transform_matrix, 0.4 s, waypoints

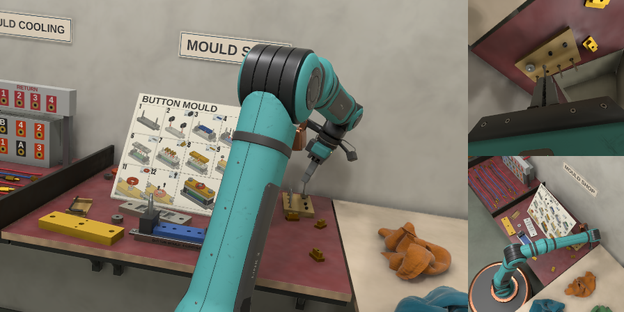R 804 81 95, -2 34 -94, -100 -7 0, 3. Base. Camera -396 -253 444, 87 42 -24, 46 -88 11
matrix: 0.062 -0.998 -0.024 0.804 -0.937 -0.067 0.344 0.081 -0.345 0.001 -0.939 0.095; gripper: 0.003
base: 0.000 0.000 0.000

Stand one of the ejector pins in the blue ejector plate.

matrix: 0.023 -1.000 -0.007 0.705 -0.939 -0.024 0.344 0.038 -0.344 -0.001 -0.939 0.118; gripper: 0.000
